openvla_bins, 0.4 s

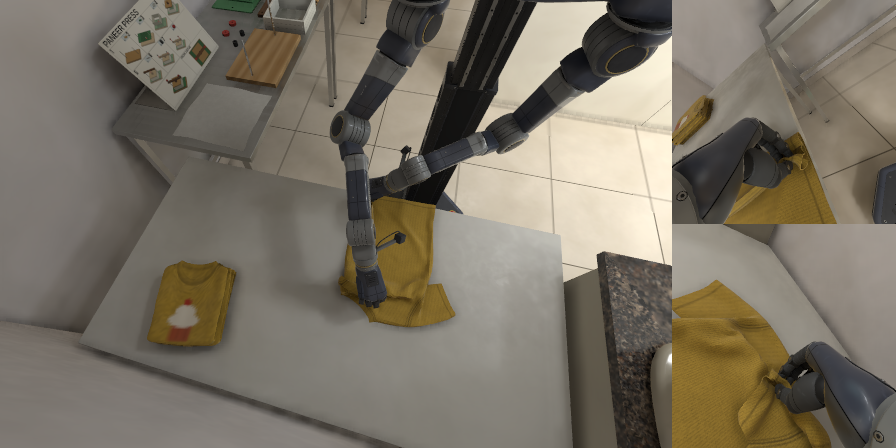R 114 207 913, 3 44 90, 27 86 -43, 0, tips 16 42 122, 21 57 125, 4 56 125, -12 54 122, -27 55 109. L 122 -88 1066, 3 44 90, 99 13 -10, 0, tips 15 -42 123, 22 -56 125, 4 -56 124, -12 -51 121, -28 -53 109. Base. Camera 943, -3 -44 -90

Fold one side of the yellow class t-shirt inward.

126 127 125 128 128 128 71 127 111 131 128 139 130 128 137 129 128 138 128 128 137 128 128 128 128 128 128 128 0 128 128 128 128 128 128 128 128 128 128 128 128 128 128 128 128 128 128
